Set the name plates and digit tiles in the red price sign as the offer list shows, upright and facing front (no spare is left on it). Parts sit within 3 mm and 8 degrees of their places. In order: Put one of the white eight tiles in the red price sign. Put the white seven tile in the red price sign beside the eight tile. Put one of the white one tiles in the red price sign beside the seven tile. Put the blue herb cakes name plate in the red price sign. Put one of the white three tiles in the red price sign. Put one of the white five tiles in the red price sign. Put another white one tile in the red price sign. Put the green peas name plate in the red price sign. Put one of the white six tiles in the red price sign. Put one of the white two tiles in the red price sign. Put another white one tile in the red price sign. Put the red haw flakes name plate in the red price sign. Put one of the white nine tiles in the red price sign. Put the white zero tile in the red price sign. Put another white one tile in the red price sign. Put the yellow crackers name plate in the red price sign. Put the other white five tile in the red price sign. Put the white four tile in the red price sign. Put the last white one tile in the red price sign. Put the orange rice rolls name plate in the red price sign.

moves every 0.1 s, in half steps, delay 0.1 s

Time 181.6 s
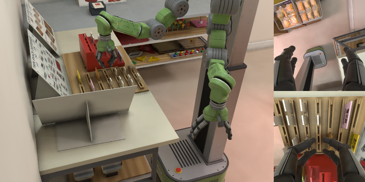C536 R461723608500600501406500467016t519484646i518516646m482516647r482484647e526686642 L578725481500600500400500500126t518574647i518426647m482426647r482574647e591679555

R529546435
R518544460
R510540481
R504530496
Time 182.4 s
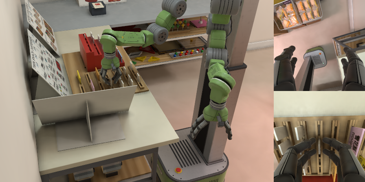C536 R467738593500600500405500467016t519484646i518516646m482516647r482484647e529689637 L578725481500600500400500500126t518574647i518426647m482426647r482574647e591679555

hold
hold
R502498504
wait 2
R500500504
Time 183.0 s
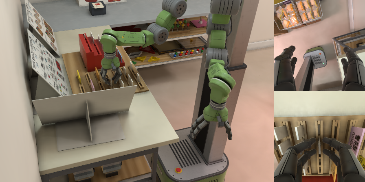C536 R467738593500600500405500467016t519484646i518516646m482516647r482484647e529689638 L578725481500600500400500500126t518574647i518426647m482426647r482574647e591679555

hold
hold
R502498502t500505500i500496500m500495500r500505500
hold
Rt500505500i500496500m500495500r500505500
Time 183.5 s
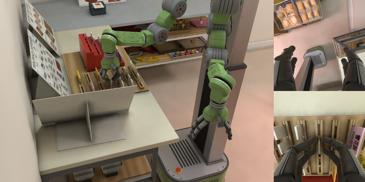C536 R467738594500600500405500467015t519485646i518515646m482516647r482484647e529689638 L578725481500600500400500500126t518574647i518426647m482426647r482574647e591679555

Rt500505500i500496500m500495500r500505500
Rt500505500i500496500m500495500r500505500
Rt500505500i500496500m500495500r500505500
Rt500504500i500496500m500499500r500503500
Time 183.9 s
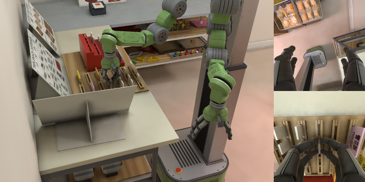C536 R467738594500600500405500467003t519492647i518511646m482510647r482490647e529689638 L578725481500600500400500500126t518574647i518426647m482426647r482574647e591679555

Rt500503500i500496500r500500499
Rt500499500i500495500r500500499
Rt500504498i500494498m500491497r500508497
Rt500508496i500490495m500486494r500514495
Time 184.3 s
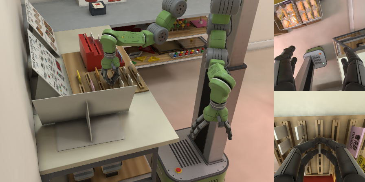C536 R467738594500600500405500467000t519493647i518507647m482510647r482490647e529689638 L578725481500600500400500500126t518574647i518426647m482426647r482574647e591679555

Rt500509496m500486494r500514494
R502494502i500491495
R502486502r500513494
R502472502
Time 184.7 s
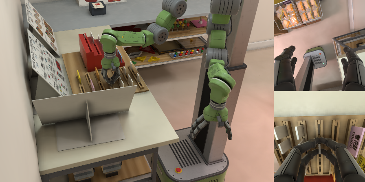C536 R467737594500600500405500467000t519495646i518507646m482508647r482492647e529689638 L578725481500600500400500500126t518574647i518426647m482426647r482574647e591679555

R500458502
R497448510
R492444523i500489495m500486494
R483446545
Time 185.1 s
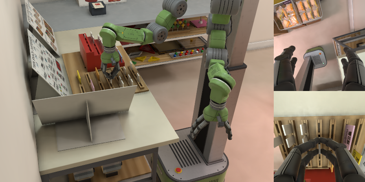C536 R467730594500600500406500467000t519495646i518507646m482509647r482492647e528688637 L578725481500600500400500500126t518574647i518426647m482426647r482574647e591679555

R475450566t500509496i500488494m500484493r500515493
R468454583t500510495i500486493m500483492r500517492
R465456593i500485492m500482491
R464456595
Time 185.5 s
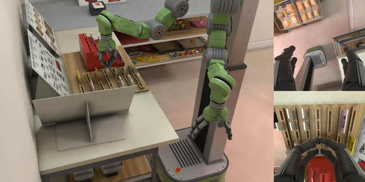C536 R461719608500600499405499467000t519495646i518506646m482508647r482492647e525685641 L578725481500600500400500500126t518574647i518426647m482426647r482574647e591679555

R464456595
R462458595
R462464597
R462476599t500507496i500491495m500487494r500513494
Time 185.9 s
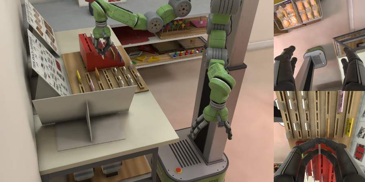C536 R453710628500600499406500467000t519495646i518506646m482508647r482492647e522677648 L579725481500600500400500500126t518574647i518426647m482426647r482574647e591679555

R460486600t500508496i500489494m500486493r500514493
R460492602t500507496i500490495m500487494r500513494
R462496603t499508496i500488494m500485493r500514493
R464500595t499507497i500490496m500487494r500513495
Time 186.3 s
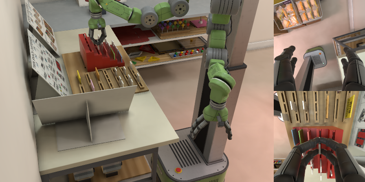C536 R446707646500600499406500467000t519495646i518507646m482508647r482492646e517672655 L578725481500600500400500500126t518574647i518426647m482426647r482574647e591679555

R470504581t500508497i500488495m500485494r500514494
R478506558t500509496i500487494m500484493r500516493
R489506533t500510495i500485493m500482491r500518491
R496504516t500508496i500488494m500484493r500515493
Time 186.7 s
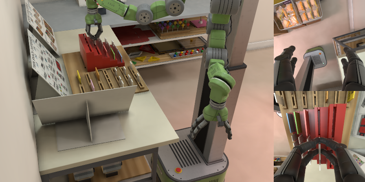C536 R438709663500600499405500467000t519496646i518507646m482508647r482493647e511671661 L578725481500600500400500500126t518574647i518426647m482426647r482574647e591679555

Rt500507497i500490495m500487494r500512494
hold
hold
hold
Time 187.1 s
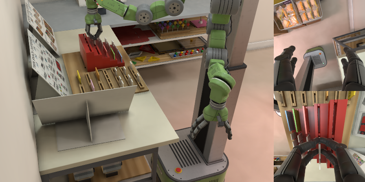C536 R438709664500600500405500467000t519496646i518507646m482508647r482492647e511672662 L578725481500600500400500500126t518574647i518426647m482426647r482574647e591679555

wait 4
R502506500
R502512500
R502522500e502508498
R502526500e506508499
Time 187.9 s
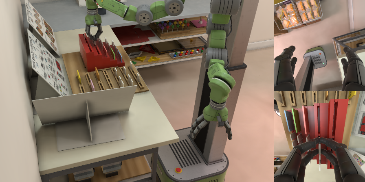C536 R438711664500600500405500467000t519496646i518507646m482508647r482492647e511673662 L578725481500600500400500500126t518574647i518426647m482426647r482574647e591679555

R504524500
R504516500
R502508500
hold
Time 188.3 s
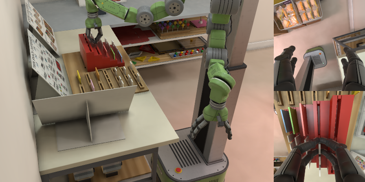C536 R438715664500600500405500467000t519496646i518507646m482508647r482492647e512674662 L578725481500600500400500500126t518574647i518426647m482426647r482574647e591679555

hold
hold
Rt500505497i500492496m500489495r500511495
Rt500498499i500498499m500496498r500503498
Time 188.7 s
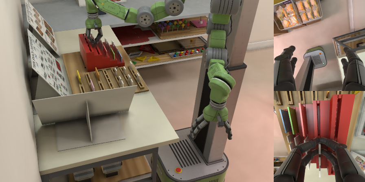C536 R438716664500600500405500467000t519496646i518507646m482508647r482492646e512675662 L578725481500600500400500500126t518574647i518426647m482426647r482574647e591679555

Rt500491500i500506500m500505499r500495499
Rt500489501i500509501m500507500r500492500
Rm500508500r500492500
hold
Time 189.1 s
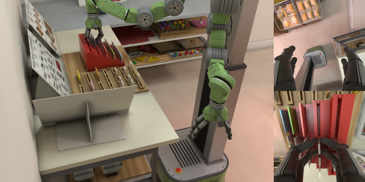C536 R438716664500600500405500467010t519486646i518512646m482513646r482487646e512675662 L578725481500600500400500500126t518574647i518426647m482426647r482574647e591679555

Rm500502500r500498500
hold
R502494502
R502486502
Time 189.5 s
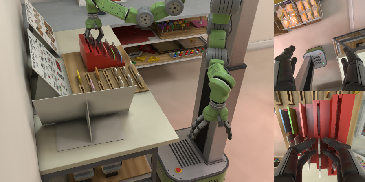C536 R438716664500600500405500467016t519484647i518516647m482516647r482484646e512675662 L578725481500600500400500500126t518574647i518426647m482426647r482574647e591679555

R502474498
R501462494
R496462478e491470489 Le500502500
R488470455
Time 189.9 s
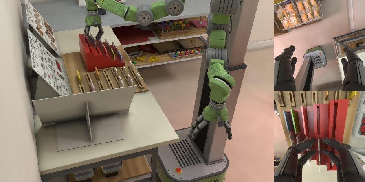C536 R438710663500600500405500467016t519484647i518516647m482516647r482484646e512672662 L578725481500600500400500500126t518574647i518426647m482426647r482574647e591679555

R483484428500500502500
R477496409
R474504399500500504500
R472504395
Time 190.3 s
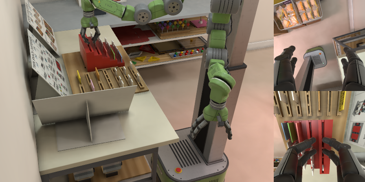C536 R434708650499600500405499467016t519484647i518516647m482516647r482484646e508669656 L578725481500600500400500500126t518574647i518426647m482426647r482574647e591679555

R474506395498500504500
R474510399
R475524405498500504500
R479542413497500506500
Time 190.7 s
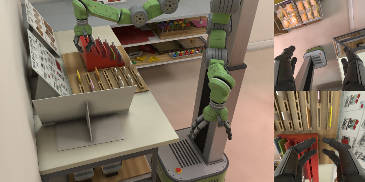C536 R427710626498600500405498467016t519484647i518516647m482516647r482484646e502667646 L578725481500600500400500500126t518574647i518426647m482426647r482574647e591679555

R482560424
R483572432
R486576442
R490574457
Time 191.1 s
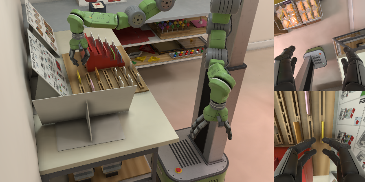C536 R423723610497600500406497467016t519484647i518516647m482516647r482484646e498665638 L578725481500600500400500500126t518574647i518426647m482426647r482574647e591679555

R495564473496500504500
R497552490
R500540498498500504500
R502528502
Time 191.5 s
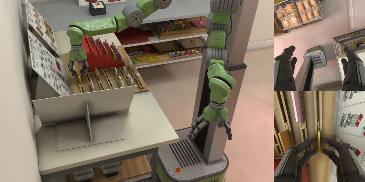C536 R422735605496600499406496468016t519484647i518516647m482516647r482484646e496662634 L578725481500600500400500500126t518574647i518426647m482426647r482574647e591679555

R502514502
hold
R502500504
hold
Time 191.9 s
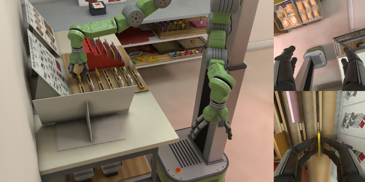C536 R422738605495600498406495467016t519484647i518516647m482516647r482484646e495661634 L578725481500600500400500500126t518574647i518426647m482426647r482574647e591679555

hold
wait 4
Rt500506500i500495500m500495500r500504501
hold
Rt500506500i500495500m500495500r500504500
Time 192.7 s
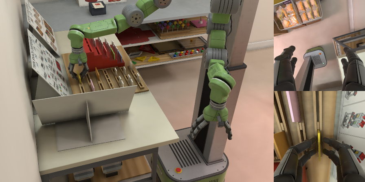C536 R422738605495600498406495467012t519486647i518514647m482514647r482485647e496662634 L578725481500600500400500500126t518574647i518426647m482426647r482574647e591679555

Rt500506500i500495500m500495500r500506500
Rt500506500i500495500m500495500r500506500
Rt500503500i500495500m500495500
Rt500500499i500499499m500499499r500506499
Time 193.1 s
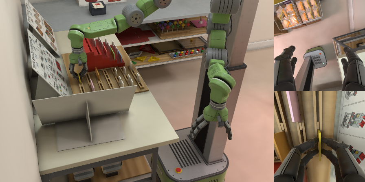C536 R422738605495600498406495467002t519492648i518510647m482510647r482491647e496662634 L578725481500600500400500500126t518574647i518426647m482426647r482574647e591679555

R504498504t500506497i500492497m500493497r500507497
Rt500511495i500486494m500487494r500512494
R502498502t500514493i500482491m500482491r500516491
R502492502
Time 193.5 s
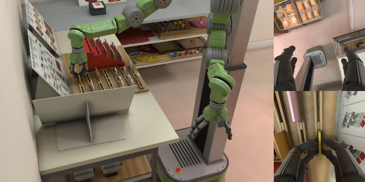C536 R422738605495600498406495467000t519493647i518509647m482509647r482492647e496662635 L578725481500600500400500500126t518574647i518426647m482426647r482574647e591679555

R502484502
R502468502t499512494
R504452502
R507436509
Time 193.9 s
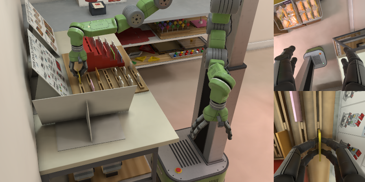C536 R422734605495600498406495467000t519493646i518509647m482508646r482493646e496663635 L578725481500600500400500500126t518574647i518426647m482426647r482574647e591679555

R512426519
R518418536500500498500
R525412551
R530408561502500496500
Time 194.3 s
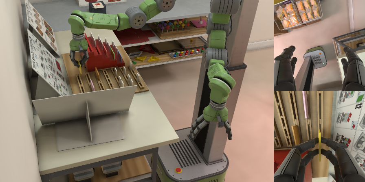C536 R424719610495600498406494467000t518493646i518509647m482508646r482493646e499666637 L578725481500600500400500500126t518574647i518426647m482426647r482574647e591679555

R534408566
R537422572503502494500
R542446581
R545476591503500494500
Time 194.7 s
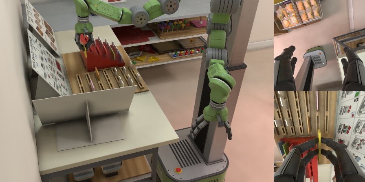C536 R431702623496600499405495468000t518493646i518509647m482508646r482493646e503666643 L578725481500600500400500500126t518574647i518426647m482426647r482574647e591679555

R548502599503500494500
R549524595503500492500
R542542581
R530544559
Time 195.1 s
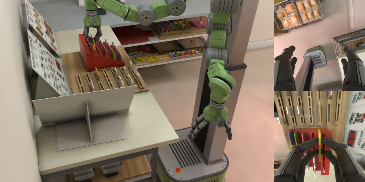C536 R441703642498600499405498468000t518493646i518509647m482508646r482493646e512668652 L579725481500600500400500500126t518574647i518426647m482426647r482574647e591679555

R519536534
R509522515
R503510506
hold
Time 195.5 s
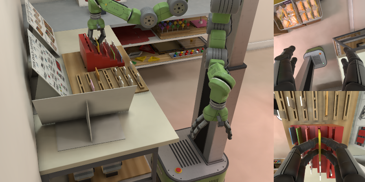C536 R444710648499600500405499468000t518493646i518509647m482508646r482493646e516673656 L578725481500600500400500500126t518574647i518426647m482426647r482574647e591679555

R502498500500500498500
hold
R502498502500500500500
R504502502500500504500
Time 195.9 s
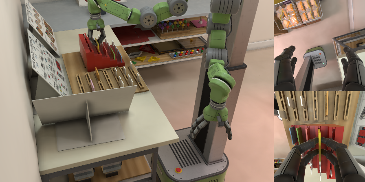C536 R444710648500600500405500468000t518493646i518509647m482508646r482493646e516673656 L578725481500600500400500500126t518574647i518426647m482426647r482574647e591679555

R504508502495500506500
R504516500495500506500
R502524502498500504500e510516503
R502526500e508510501
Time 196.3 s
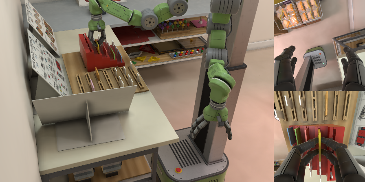C536 R444711648497600498405497468000t518493646i518509647m482508646r482493646e517676656 L578725481500600500400500500126t518574647i518426647m482426647r482574647e591679555

R502522502
R502512500
R502504502
hold
